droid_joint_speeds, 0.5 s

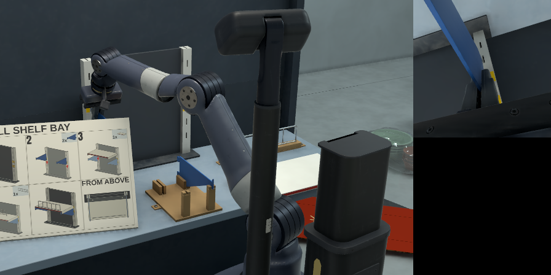R joints -15 46 37 -9 73 22, 715 143 204, 44 -4 -90, 10 100 0, 3. Torso joints 321. Camera -985 972 923, 75 -54 -38, -58 -81 2

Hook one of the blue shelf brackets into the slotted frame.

[-0.01, 0.04, -0.10, 0.00, 0.07, 0.00, 1.00, 0.000]
